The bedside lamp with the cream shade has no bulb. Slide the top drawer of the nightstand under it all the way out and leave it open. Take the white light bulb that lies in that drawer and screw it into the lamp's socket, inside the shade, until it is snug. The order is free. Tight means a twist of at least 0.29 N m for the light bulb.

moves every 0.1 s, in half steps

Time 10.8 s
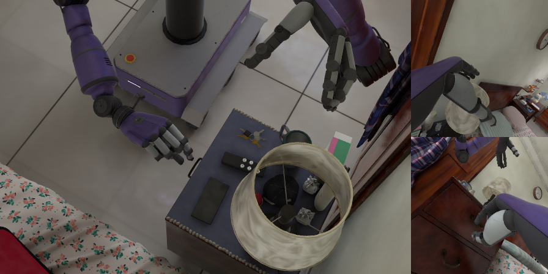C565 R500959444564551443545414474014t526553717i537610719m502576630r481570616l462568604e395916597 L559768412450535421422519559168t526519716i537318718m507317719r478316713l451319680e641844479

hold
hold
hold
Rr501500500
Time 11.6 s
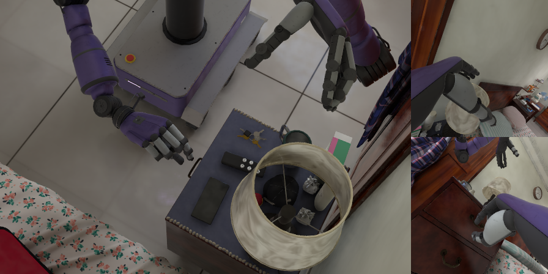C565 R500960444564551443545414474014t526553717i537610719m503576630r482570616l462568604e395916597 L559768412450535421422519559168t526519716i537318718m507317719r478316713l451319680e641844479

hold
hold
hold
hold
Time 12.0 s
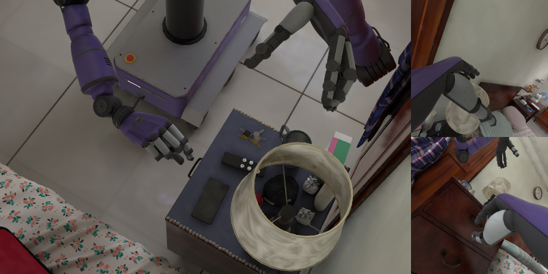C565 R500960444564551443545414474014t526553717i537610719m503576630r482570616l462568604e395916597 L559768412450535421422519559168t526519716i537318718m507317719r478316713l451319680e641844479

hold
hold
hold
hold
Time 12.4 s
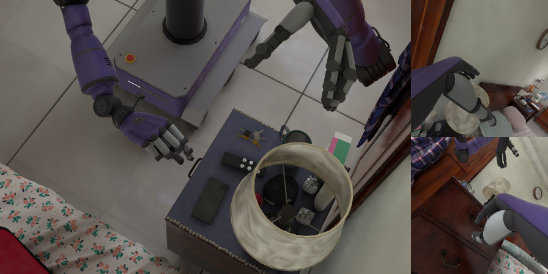C565 R500960444564551443545414474014t526553717i537610719m503576630r482570616l462568604e395916597 L559768412450535421422519559168t526519716i537318718m507317719r478316713l451319680e641844479

hold
Rr499500500
hold
hold
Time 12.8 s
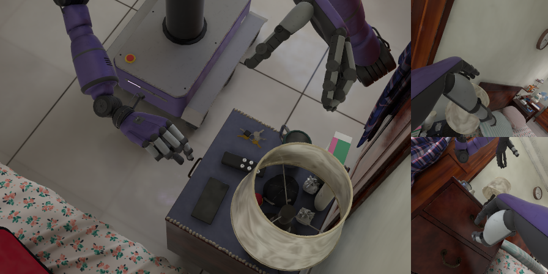C565 R500960444564551443545414474014t526553717i537610719m502576630r481570616l462568604e395916597 L559768412450535421422519559168t526519716i537318718m507317719r478316713l451319680e641844479

hold
R500496497
R501494494
R501492492
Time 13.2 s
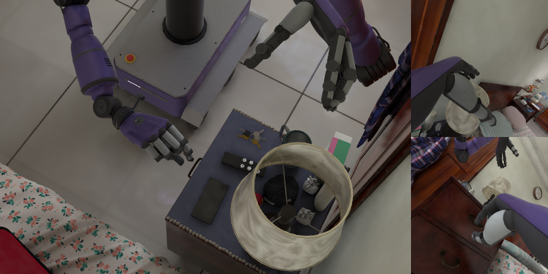C565 R500959444564551443545414474014t526553717i537610719m502576630r481570616l462568604e396915596 L559768412450535421422519559168t526519716i537318718m507317719r478316713l451319680e640844479

R501492492
R501492494r501500500
R501494494
R500494493
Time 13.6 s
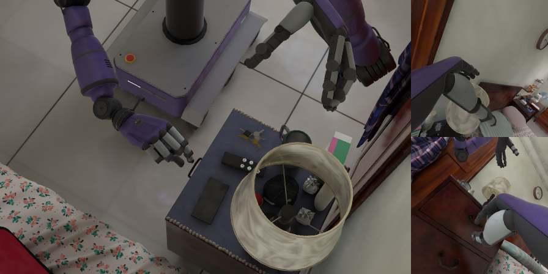C565 R501958441564551443545414474014t526553717i537610719m503576630r482570616l462568604e397914594 L559768412450535421422519559168t526519716i537318718m507317719r478316713l451319680e641844479

R501492492
R503492493
R503492493
R505494494498500501500
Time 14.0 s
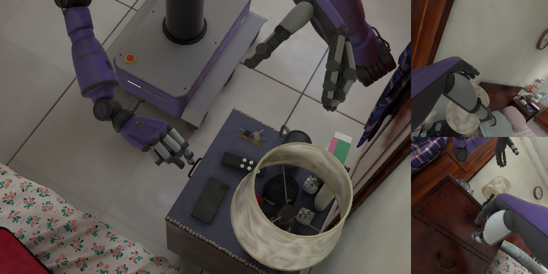C565 R501957439564551443545414474014t526553717i537610719m503576630r482570616l462568604e398913593 L559768412450535421422519559168t526519716i537318718m507317719r478316713l451319680e641844479

R508494494
R508496494r499500500
R507496495500500500500
R508496497
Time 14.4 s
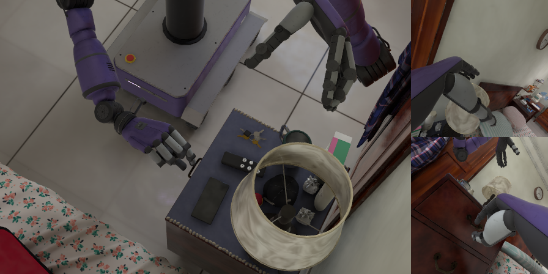C565 R503957438565550443545414475014t526553717i537610719m503576630r482570616l462568604e400912591 L559768412450535421421519559168t526519716i537318718m507317719r478316713l451319680e640844479

R508498497
R510496498
R510496498
R509496496e518484477
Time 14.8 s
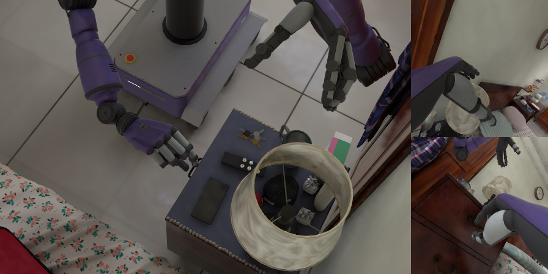C565 R505957437565550443545414475014t526553717i537610719m503576630r481570616l462568604e403911589 L559768412450535421422519559168t526519716i537318718m507317719r478316713l451319680e640844479

R508498497e518482477
R508498497r501500500e521484478
R510498498
R510498498
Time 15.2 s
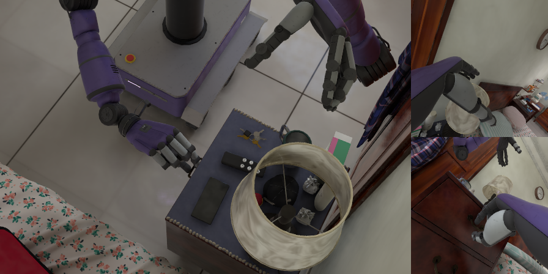C565 R507957435565550443545414475014t526553717i537610719m503576630r482570616l462568604e404910587 L559768412450535421421519559168t526519716i537318718m507317719r478316713l451319680e641844479

R508496497
R508496497
R510496498i498503501
R500498503i496504502r499500500
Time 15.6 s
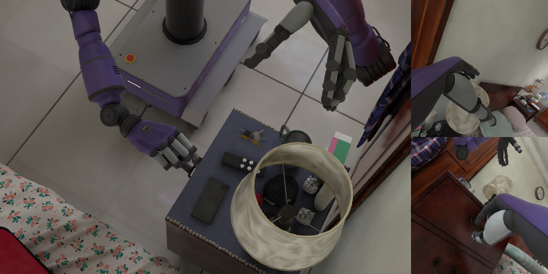C565 R508956435565550443545414475012t526553717i537607718m502576630r482570616l462568604e406909587 L559768413450535421422519559168t526519716i537318718m507317719r478316713l451319680e641844479

Ri495506502
Ri494505501
Ri493504500 L502498503
Ri493504501
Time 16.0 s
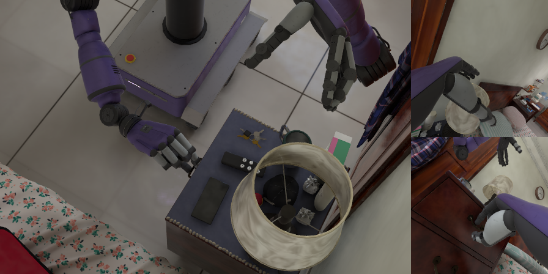C565 R508957435565550443545414475013t526553717i534609719m503575629r482570616l462568604e405910587 L559768412450535421422519559168t526519716i537318718m507317719r478316713l451319680e641844479

Ri493505501
Rt500504501i496503501m500501501
Ri501498500
R504496499t501505500
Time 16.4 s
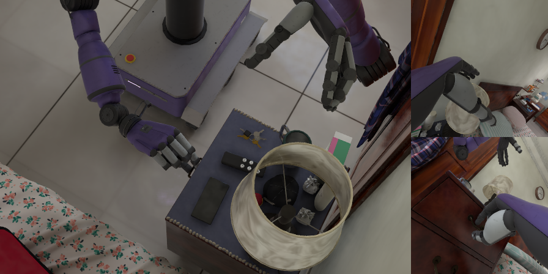C565 R507957435565550443545414475010t526556718i533609719m504575628r482570616l462568604e405910587 L559768412450535421422519559168t526519716i537318718m507317719r478316713l451319680e641844479

Rt500506500i501498500
R507498503t500506499i500498500
R508500501t500505500
R508500501t500505500
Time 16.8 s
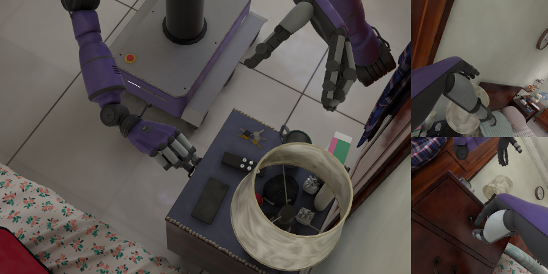C565 R508957435565550443545414475001t526563718i535605719m503575628r482570616l462568604e406909587 L559768413450535421422519559168t526519716i537318718m507317719r478316713l451319680e641844479

R507500500i500500501
R509502499t500504500i500500501
R510502498t500505500
R512502499t500505500i498501501m501501501
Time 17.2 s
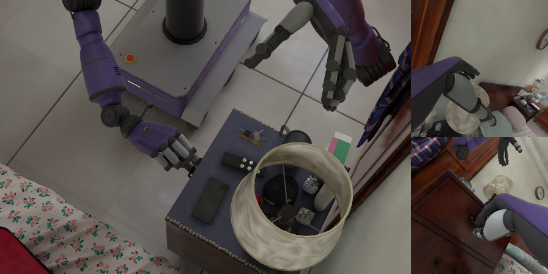C565 R509958435565550443544414475000t527567718i536601718m503575629r482570616l462568604e407909586 L559768413450535421422519559168t526519716i537318718m507317719r478316713l451319680e641844479

R512500499t500500499i497501501m502501501r501501500
R512500499t500499499i497502501m503501501
Ri497502502m503501501
R509500499i497503502
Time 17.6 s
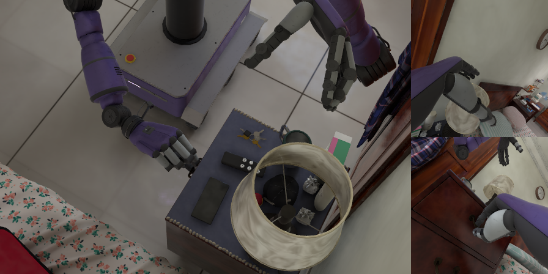C565 R510958435565550443544414475000t526567717i532596718m507576630r483571616l462568604e408909586 L559768413450535421422519559168t526519716i537318718m507317719r478316713l451319680e641844479

Rt500499500m502500500
R504500499t500505499i498503501m502500499r500500499
R498500501t502515495i500494497m502500495r500500495l501501496
R490500507t503525491i502484493m501499494
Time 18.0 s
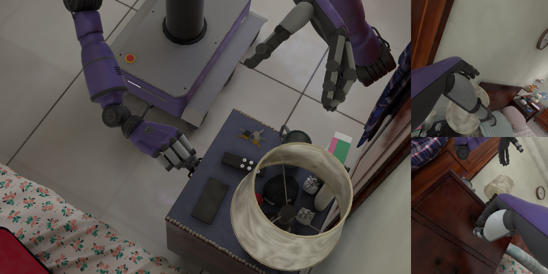C565 R510958435565551443545414475000t527571716i531595718m510577627r483570613l463569602e408909586 L559768412450535421422519559168t526519716i537318718m507317719r478316713l451319680e641844479

R478498513t503524491i503480491m501500494r500500495l502501495
R463494523t502521492m501500494r500500495l501501496
R444494534t502521492i501479492m501500495r500501495l501501496e452510521
R429494542m501500495r500501495l501501496e439512528
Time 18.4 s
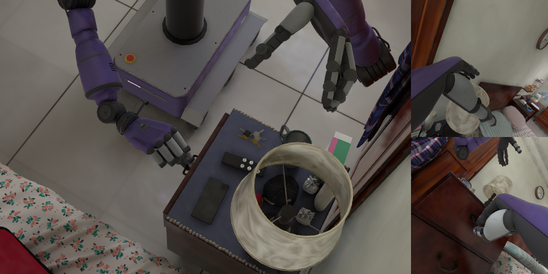C565 R503959439564551443545415474000t527573716i531597718m511576620r483571607l463570596e402912590 L559768412449535421422519559168t526519716i537318718m507317719r478316713l451319680e641844479

R420494546m501500495r500501495l500501496e430510532
R413494551m500500495r499501495l500501496e437512539
R409494551i503478491m500500495r499501495l500501496e457520550
R409494551m500501495r499501496l500501497e471524552
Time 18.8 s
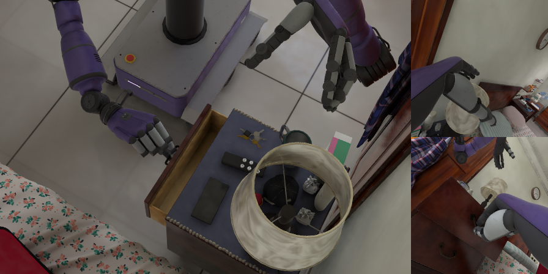C565 R487959448563552442546415474000t526573716i530597718m511577614r483572601l462571591e387917602 L559768412449535421422519559168t526519716i537318718m507317719r478316713l451319680e641844479

R411494550m500501496r500502497l500501497
R411494550m500502497l500502498
R411494550r500503498l500501499
R411494550e447498537
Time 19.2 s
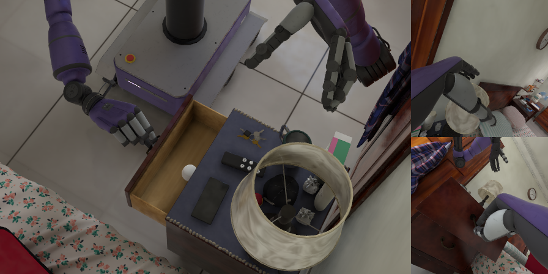C565 R470959458564551442545415474000t526573716i529597718m511579610r483574598l461573589e378920615 L559768412449535421422519559168t526519716i537318718m507317719r478316713l451319680e641844479

R411494550e444494534
R412494549e460500537
R419492544e487510538
R431494538e502512530
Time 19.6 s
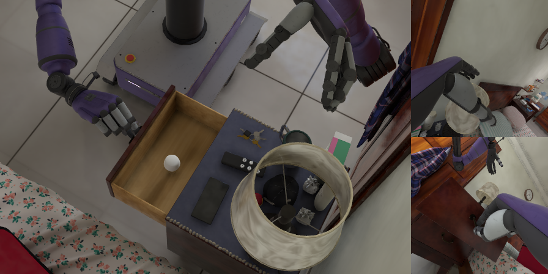C565 R455959467564551442545415475000t527573716i529597718m511579610r483575598l461573589e369922625 L559768412450535421422519559168t526519716i537318718m507317719r478316713l451319680e641844479

R444494532e497504519
R452492526
R459494521
R467494518
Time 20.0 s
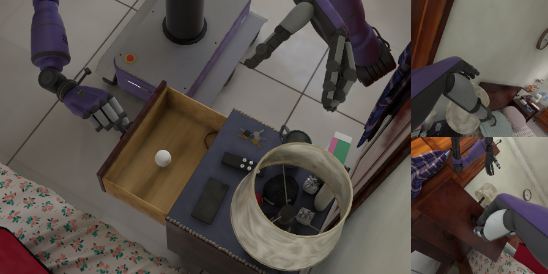C565 R448959471564551443545414475000t526573716i529597718m511579610r483575598l461573589e367923631 L559768412450535421422519559168t526519716i537318718m507317719r478316713l451319680e641844479

hold
hold
hold
R486492507
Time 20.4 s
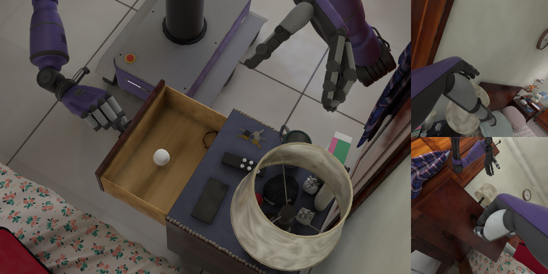C565 R447959471565551443545414475000t526573716i529597718m511579610r483575598l461573589e366923632 L559768412450535421422519559168t526519716i537318718m507317719r478316713l451319680e641844479

R481492508
R478494510
R476494512
R476492512
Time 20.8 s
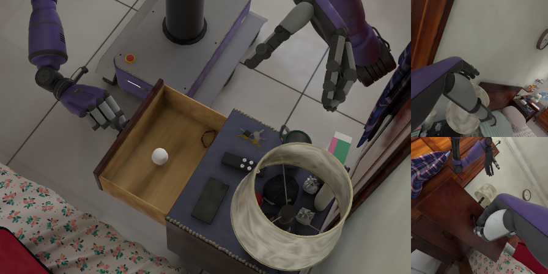C565 R445959472565551443545414475000t526573716i529597718m511579610r483575598l461573589e366923632 L559768412450535421422519559168t526519716i537318718m507317719r478316713l451319680e641844479

R476492512
R476494512
R476494512
R476492512
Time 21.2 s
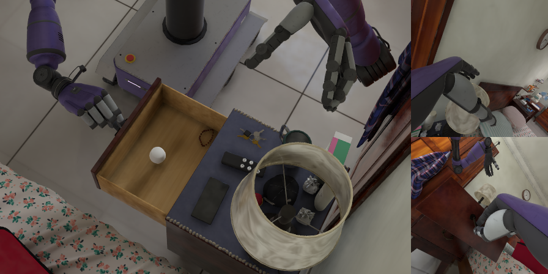C565 R443959473565551443545414475000t526573716i529597718m511579610r483575598l461573589e365922634 L559768412450535421422519559168t526519716i537318718m507317719r478316713l451319680e641844479

R476492512
R501496502 L501498504
R500494500
Rt503522492r499501499
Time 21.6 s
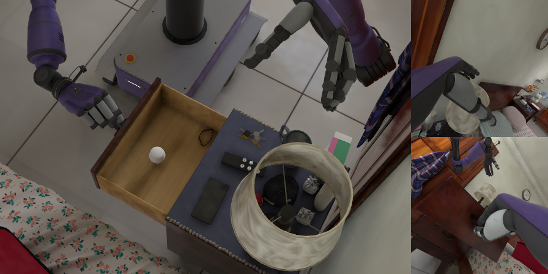C565 R444959473565551443545414475000t527574715i530594717m511579610r483575598l461573589e365923634 L559768412450535421421519559168t526519716i537318718m507317719r478316713l451319680e641844479

hold
hold
hold
hold
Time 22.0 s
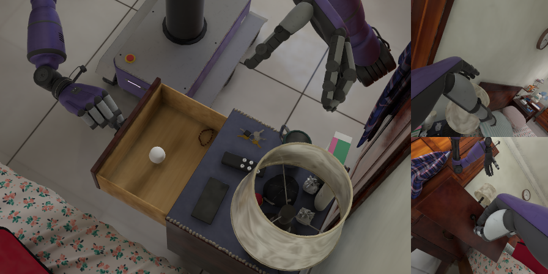C565 R444959473565551443545414475000t527574716i530594717m511579610r482575598l461573589e365923634 L559768412450535421422519559168t526519716i537318718m507317719r478316713l451319680e641844479

Li499500500m500503500
Li496500500m500534497r500518502l500504502
Li493500499m501577474r501572489l503539511
Li492500499m503595433r503603448l510593492
